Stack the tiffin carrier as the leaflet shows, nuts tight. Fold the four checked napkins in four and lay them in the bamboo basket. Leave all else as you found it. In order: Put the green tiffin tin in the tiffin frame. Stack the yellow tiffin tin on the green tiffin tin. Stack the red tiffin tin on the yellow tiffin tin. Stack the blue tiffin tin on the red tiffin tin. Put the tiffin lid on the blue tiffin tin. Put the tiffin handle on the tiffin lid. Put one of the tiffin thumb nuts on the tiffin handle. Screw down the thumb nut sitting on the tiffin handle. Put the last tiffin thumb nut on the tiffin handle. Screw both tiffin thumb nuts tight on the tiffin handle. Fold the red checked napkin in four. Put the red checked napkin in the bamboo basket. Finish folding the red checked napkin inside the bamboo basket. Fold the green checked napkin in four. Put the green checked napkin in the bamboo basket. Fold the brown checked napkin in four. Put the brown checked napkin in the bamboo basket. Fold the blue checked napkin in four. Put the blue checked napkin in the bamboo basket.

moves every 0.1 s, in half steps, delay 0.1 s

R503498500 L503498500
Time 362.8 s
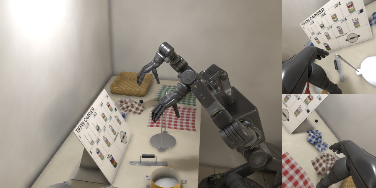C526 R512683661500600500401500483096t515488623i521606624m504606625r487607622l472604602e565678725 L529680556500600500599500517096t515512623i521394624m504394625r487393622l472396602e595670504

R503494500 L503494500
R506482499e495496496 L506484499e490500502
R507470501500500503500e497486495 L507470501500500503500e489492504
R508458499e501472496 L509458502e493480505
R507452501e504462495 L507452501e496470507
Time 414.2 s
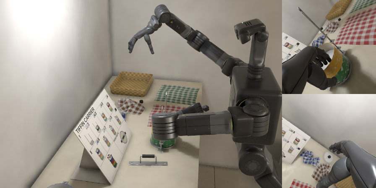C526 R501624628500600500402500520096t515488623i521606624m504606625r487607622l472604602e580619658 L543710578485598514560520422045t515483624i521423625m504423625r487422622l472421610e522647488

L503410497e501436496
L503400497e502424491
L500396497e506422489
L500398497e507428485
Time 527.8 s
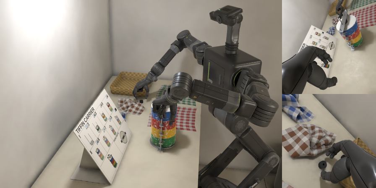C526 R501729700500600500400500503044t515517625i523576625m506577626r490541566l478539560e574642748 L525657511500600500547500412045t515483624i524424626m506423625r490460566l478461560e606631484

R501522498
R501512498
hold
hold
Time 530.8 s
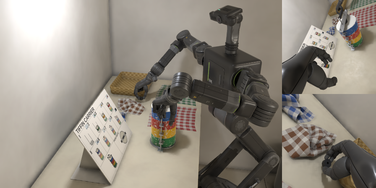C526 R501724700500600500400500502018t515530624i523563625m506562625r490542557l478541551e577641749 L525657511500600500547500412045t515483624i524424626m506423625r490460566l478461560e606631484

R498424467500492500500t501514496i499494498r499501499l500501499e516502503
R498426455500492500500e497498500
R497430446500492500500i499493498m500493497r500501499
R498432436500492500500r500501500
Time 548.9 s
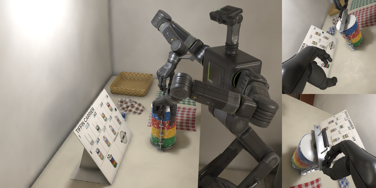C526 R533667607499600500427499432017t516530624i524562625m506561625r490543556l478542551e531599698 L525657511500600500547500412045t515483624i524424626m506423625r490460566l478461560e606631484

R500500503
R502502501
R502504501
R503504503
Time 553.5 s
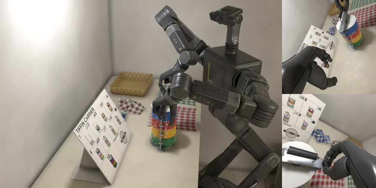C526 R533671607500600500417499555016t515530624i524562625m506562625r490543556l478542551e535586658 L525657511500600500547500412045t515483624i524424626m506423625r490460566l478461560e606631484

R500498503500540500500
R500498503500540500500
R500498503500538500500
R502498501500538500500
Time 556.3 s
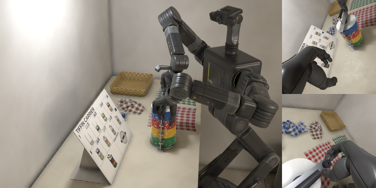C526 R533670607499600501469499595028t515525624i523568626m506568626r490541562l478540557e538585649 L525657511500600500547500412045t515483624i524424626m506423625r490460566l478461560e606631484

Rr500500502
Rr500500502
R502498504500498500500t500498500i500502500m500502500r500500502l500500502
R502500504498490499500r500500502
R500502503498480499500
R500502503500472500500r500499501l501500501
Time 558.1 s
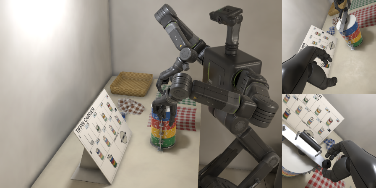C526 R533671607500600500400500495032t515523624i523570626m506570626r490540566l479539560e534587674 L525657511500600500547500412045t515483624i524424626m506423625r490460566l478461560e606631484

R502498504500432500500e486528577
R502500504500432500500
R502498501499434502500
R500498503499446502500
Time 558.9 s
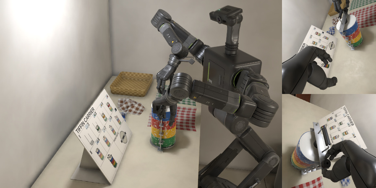C526 R533671607500600500424500435032t515523624i523570626m506570626r490540566l479539560e530598696 L525657511500600500547500412045t515483624i524424626m506423625r490460566l478461560e606631484

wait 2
Rt500503500i500495500m500497500
Rt500505500i500493500m500494500
hold
Rt500505500i500493500m500494500
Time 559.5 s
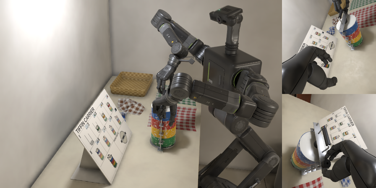C526 R533671607500600500424500435024t515526624i523565626m506566626r490540566l479539560e530598696 L525657511500600500547500412045t515483624i524424626m506423625r490460566l478461560e606631484

Rt500499500i500493500m500494500
Ri500498500m500494500
Ri500499499m500497500
R503500503t501509498i499494498m500498498r500500499l500500499
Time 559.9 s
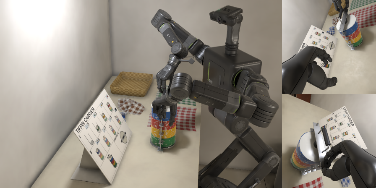C526 R533671607500600500424500435021t515525625i524561627m506561626r490540566l479539560e530598696 L525657511500600500547500412045t515483624i524424626m506423625r490460566l478461560e606631484

Rt501515497i499492498m500497498r500500497l500500497
hold
Rt501512497m500496498r500500497
Rr500500497l501501498
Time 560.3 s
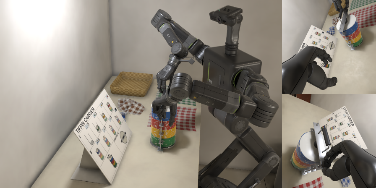C526 R533671607500600500424500435018t515528624i524561626m506561626r490540563l479539557e530598695 L525657511500600500547500412045t515483624i524423626m506423625r490460566l478461560e606631484

Ri499492497l501501498
Rm500495498r500500497l501501498
Rr500500497l500500498
hold
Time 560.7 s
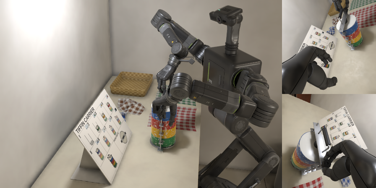C526 R533671607500600500424500435018t515528624i525560626m506561625r490540559l479540554e530598695 L525657511500600500547500412045t515483624i524424626m506423625r490460566l478461560e606631484

Rr500501497l500500498
hold
R503498503t501512497l500501498
Ri498492498r500501499
Rt502513497
Rm500494498r499501499l500501499
Ri498491497r499501499
Rt502514497
R503500503500506500500t502515496i498490497r500501500e505488491
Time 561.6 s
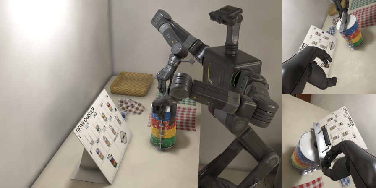C526 R533671607500600500424500435018t515528624i524560626m506561625r490542556l478542551e530598695 L525657511500600500547500412045t515483624i524424626m506423625r490460566l478461560e606631484

R503500503500516500500m500493497r500501500
R503498503502530501500
R503498503502544501500
R503500503500554500500
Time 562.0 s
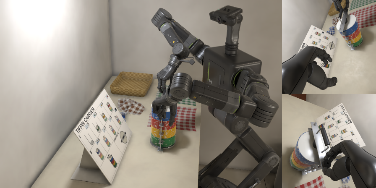C526 R533671607500600500416500446018t514528624i524560626m507562626r490543556l478542551e531593689 L525657511500600500547500412045t515483624i524424626m506423625r490460566l478461560e606631484

R503500503500558500500
R503498503500560500500e514466429
R503498503500558500500
R503500503500558500500
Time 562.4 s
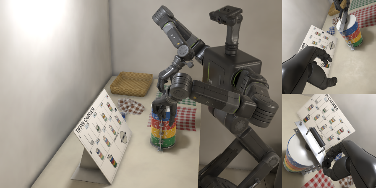C526 R533671607500600500402500482017t514528624i524560626m507562626r490543556l478542551e533587676 L525657511500600500547500412045t515483624i524424626m506423625r490460566l478461560e606631484

R503500503500558500500
R503498503500560500500t505515496m499492497
R503498503500558500500e514486442
R503500503501558498500
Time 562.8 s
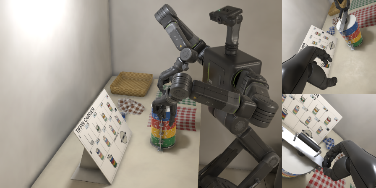C526 R533671607499600500402499521017t514528624i524560626m507562626r490543556l478542551e536585665 L525657511500600500547500412045t515483624i524424626m506423625r490460566l478461560e606631484

R502500501500558500500
R502500501500558500500
R502498501500560500500
R502498501500558500500
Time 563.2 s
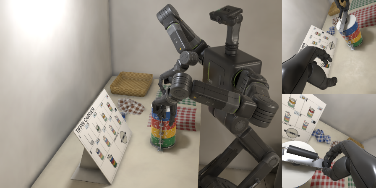C526 R533671607499600500418499557017t515528624i524560626m506561625r490543556l478542551e537584657 L525657511500600500547500412045t515483624i524424626m506423625r490460566l478461560e606631484

R502500501498558499500
R502500501498558499500
R502500501500558500500e504504473
R500498500500552500500
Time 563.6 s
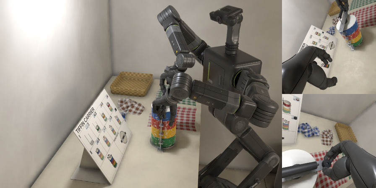C526 R533671607500600500445500584017t515528624i524560626m506561625r490543556l478542551e537585651 L525657511500600500547500412045t515483624i524424626m506423625r490460566l478461560e606631484

R500498500500542500500
R500500500498528499500e505500488
R500500500500514500500
hold
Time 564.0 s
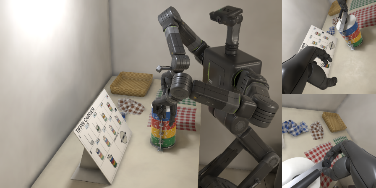C526 R534671607500600500468500595017t515528624i524560626m506561626r490543556l478542551e539585649 L525657511500600500547500412045t515483624i524424626m506423625r490460566l478461560e606631484

hold
Rt503511497i499493497m500495497
Rt501504499i500497499m500498499
Rt500499500i500501500m500501500
Rt500498500i499501500m500501500
Rt500498500i499502500m500501500
Rt500497500i500502500m500502500
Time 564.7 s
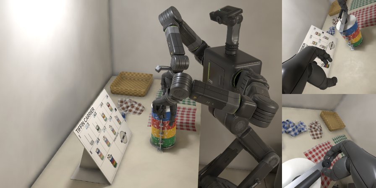C526 R534671607500600501469499595021t515527624i524562626m506564626r490543556l478542551e539585649 L525657511500600500547500412045t515483624i524424626m506423625r490460566l478461560e606631484

Rt500495500i500506500m500506500r500499501l500499501
Ri500509499m500508499r500499502l500500503
R502498504t500498500i500507499m500506499r500498506l500499504
Rt500501500i500503499m500502500r500499504l501498506
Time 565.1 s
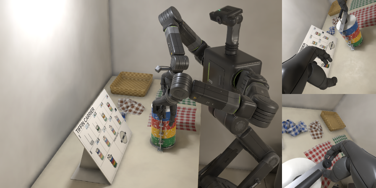C526 R533671606500600500469499595032t515522624i524569626m506570625r490542557l478542553e538585649 L525657510500600500547500412045t515483624i524424626m506423625r490460566l478461560e606631484

R502498504498498499500r500498504
R500498503498486499500r500498503l500499502
R500498503500472500500r500499503l500500502
R503498503500452500500
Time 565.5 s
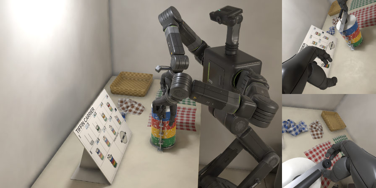C526 R533671607500600500463500593032t515523624i524571625m506571625r490539563l478540558e538585650 L525657511500600500547500412045t515483624i524424626m506423625r490460566l478461560e606631484

R503498503500438500500r500500502
R502498504500428500500r500501502
R502498504499428502500l501499501
R500498503499428502500
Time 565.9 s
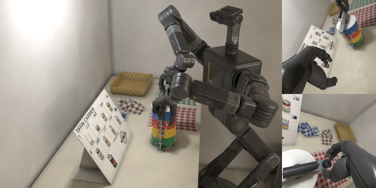C526 R533671607500600500429500570032t515523624i524571625m506571625r490540565l478540559e538584655 L525657511500600500547500412045t515483624i524424626m506423625r490460566l478461560e606631484

R502498501500428500500e496496546
R502498501500430500500
R502498501500428500500
R502498504500430500500
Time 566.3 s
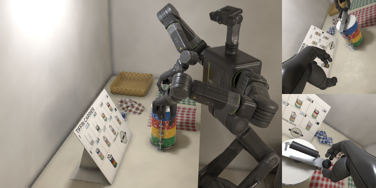C526 R533671607500600500404500529032t515523624i524571625m506571625r490540566l479539560e536584665 L525657511500600500547500412045t515483624i524424626m506423625r490460566l478461560e606631484

R501498506500428500500
R500498503498428499500e485522578
R500498503498428499500
R500498503500428500500
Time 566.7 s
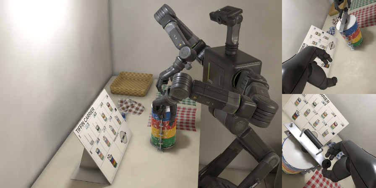C526 R533671607500600500402500480032t515523624i524571625m506571625r490540566l479539560e533588680 L525657511500600500547500412045t515483624i524424626m506423625r490460566l478461560e606631484

R502500504499430502500
R500498503499442502500e495534566
R500498503500458500500
R502498501500476500500
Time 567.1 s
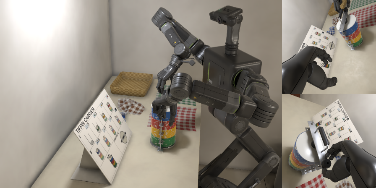C526 R533671607499600500419500441032t515523624i524571625m506571625r490540566l479539560e531595693 L525657511500600500547500412045t515483624i524424626m506423625r490460566l478461560e606631484

hold
hold
hold
Rt500505500i500496500m500495500
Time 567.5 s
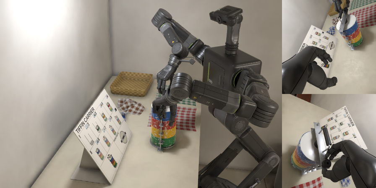C526 R533671607500600500424500435032t515523624i524571625m506571625r490540566l479539560e531596695 L525657511500600500547500412045t515483624i524424626m506423625r490460566l478461560e606631484

hold
Ri500496500m500495500
Rt500504500i500496500m500495500
Rt500499500i500496500m500495500
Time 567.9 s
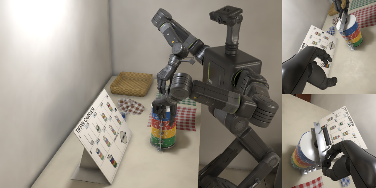C526 R534671607500600500424500435022t515528624i524566625m506565626r490540566l479539560e531596695 L525657511500600500547500412045t515483624i524424626m506423625r490460566l478461560e606631484

Ri500496500m500495500
Ri500495500m500499500
Ri500495500
Rt501505499i499499499m500497498l500500499
Rt501508498i499498499m500496498r500500497l500500498
R502498504500506500500t501509498m500495498l501500497
R502498504500514500500i499496499r500500497
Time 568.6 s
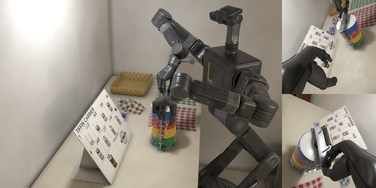C526 R533671607500600500424500436019t515528624i524563625m506562625r490540565l479539559e531596694 L525657511500600500547500412045t515483624i524423626m506423625r490460566l478461560e606631484

R502498501500526500500t501509498i499495498m500495498r500500497l501501497
R502498501500536500500r500500497
R502498501500544500500r500500497l500500498
R502498504500548500500r500500497l500500498e509468445
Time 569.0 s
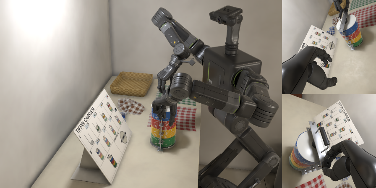C526 R533671607500600500413500451018t514528624i524562625m507562625r490540561l479540555e531592687 L525657511500600500547500412045t515483624i524424626m506423625r490460566l478461560e606631484

R502498504500548500500
R500498503500548500500t502510498m499494498r500501497l500501498
R502498501500548500500t502509498l500501498
R503498503500548500500
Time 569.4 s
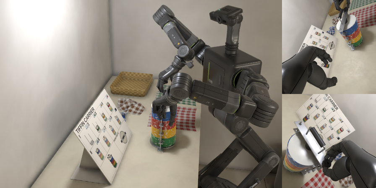C526 R533671607500600500402500482018t514529624i524562625m506561625r490540558l479540553e533588677 L525657510500600500547500412045t515483624i524424626m506423625r490460566l478461560e606631484

R503498503500548500500m500495498r500501499l500501499e516480446
R500498503500548500500
R502498501500548500500
R502498501500548500500t502510498m500494498r499501499l500501499
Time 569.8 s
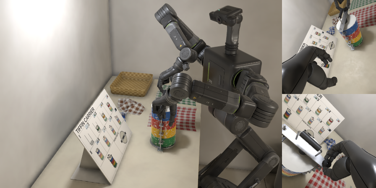C526 R533671607500600500401500514018t514529624i524562625m506561625r490541557l478541552e536585667 L525657511500600500547500412045t515483624i524424626m506423625r490460566l478461560e606631484

R502498501500548500500
R500498503500548500500t502511498i499495499r499501499
R502498501500546500500t502512497i499494499m499493497
R502498501500546500500t502513496m499492497r500501500
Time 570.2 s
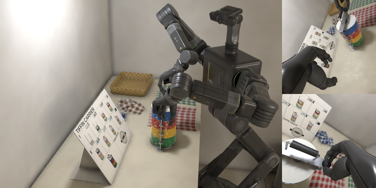C526 R533671607500600500411500546018t514529624i524562625m507562625r490542556l478542551e537584659 L525657511500600500547500412045t515483624i524424626m506423625r490460566l478461560e606631484

R500498503500548500500t502512496m499493497
R500498503500548500500t502513496m500492497
R500498503500548500500
R502498501500546500500t502508498i500496499m500495498e507500472
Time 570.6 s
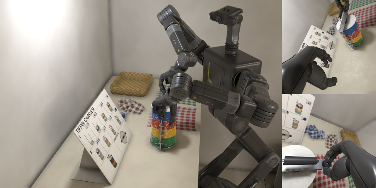C526 R533671607500600500430500571018t514529624i524562625m506561625r490543556l478542551e537584654 L525657511500600500547500412045t515483624i524423626m506423625r490460566l478461560e606631484

R502498501500548500500
R502498501500548500500t502509498m499494498
R500498503500542500500t503511497i499495498m500493497
R500498503500534500500t503512497i499494498m500492497
